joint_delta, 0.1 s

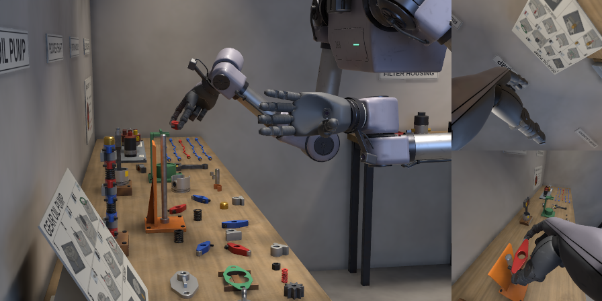R joints 0 3 130 -30 -96 86, 432 -371 289, 54 8 -84, 7 -100 -5, 51, tips 15 2 125, 24 90 126, 5 45 63, -12 43 56, -28 40 51. L joints -50 15 138 -90 -35 3, 294 366 373, 49 86 12, -87 49 6, 96, tips 15 12 123, 26 -105 124, 5 -106 125, -16 -106 122, -40 -102 103. Torso joints 589. Base. Camera 577 1405 504, -15 -98 -16, -99 15 0

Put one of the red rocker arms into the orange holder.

R518495471493511502485t501516500i499483499m500500500r500500500l500500500 L502500500501501498500
